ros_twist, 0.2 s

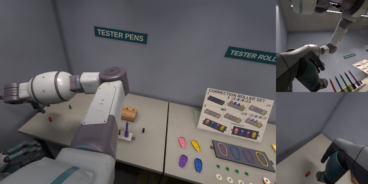R 539 342 978, 7 1 -100, 98 18 7, 18, tips 21 31 153, 23 85 155, 9 54 93. L 293 177 966, 78 -57 -26, -21 15 -96, 30, tips 22 -33 154, 30 -83 155, 6 -84 154. Base. Camera 74 -304 1598, 79 13 -60, 23 -97 8

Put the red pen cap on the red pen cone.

right_twist: {linear: {x: -0.005, y: 0.036, z: -0.091}, angular: {x: 0.00, y: 0.00, z: 0.00}}
right_gripper: {position: 0.016}
right_thumb: {thumb_x: -0.004, thumb_y: 0.010, thumb_z: 0.004}
right_index: {index_x: 0.001, index_y: -0.010, index_z: 0.000}
right_middle: {middle_x: -0.005, middle_y: 0.000, middle_z: 0.005}
left_twist: {linear: {x: 0.000, y: 0.000, z: 0.000}, angular: {x: 0.00, y: 0.00, z: 0.00}}
left_gripper: {position: 0.030}
left_thumb: {thumb_x: 0.000, thumb_y: 0.000, thumb_z: 0.000}
left_index: {index_x: 0.000, index_y: 0.000, index_z: 0.000}
left_middle: {middle_x: 0.000, middle_y: 0.000, middle_z: 0.000}
cmd_vel: {linear: {x: 0.000, y: 0.000}, angular: {z: 0.00}}
